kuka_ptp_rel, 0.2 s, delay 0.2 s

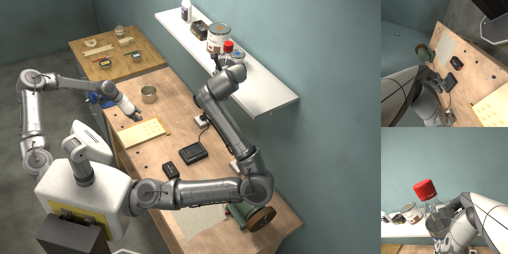R joints 120 103 -59 118 91 -88 115, 495 -388 825, 64 51 -58, 62 -78 -1, 59, tips 13 15 134, 25 89 135, 7 92 135, -11 90 131. L joints 100 57 -111 95 -36 31 61, 648 71 312, 59 -17 -79, 56 79 25, 55, tips 13 -15 134, 25 -86 135, 7 -86 135, -11 -44 71. Torso joints 888. Camera -466 -483 1566, 65 14 -74, 25 -97 3

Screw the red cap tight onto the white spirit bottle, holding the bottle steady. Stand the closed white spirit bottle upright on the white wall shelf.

R: PTP_REL {A1 -2.36, A2 -1.95, A3 -1.44, A4 -4.89, A5 -5.32, A6 0.40, A7 -0.41}
R: GRIP(44.6)
L: PTP_REL {A1 -3.88, A2 2.24, A3 2.35, A4 3.69, A5 -0.07, A6 -8.29, A7 0.45}
L: GRIP(54.5)
